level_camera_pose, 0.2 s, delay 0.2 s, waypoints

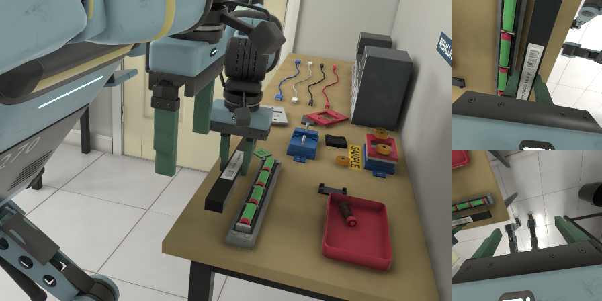R -26 211 463, 0 100 0, -26 0 -97, 110. L 54 385 751, 0 100 0, -97 0 26, 30. Base. Camera 446, 4 42 90, 100 -9 0
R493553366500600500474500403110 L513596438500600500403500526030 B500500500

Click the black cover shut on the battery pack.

L521596436501600500403501525000
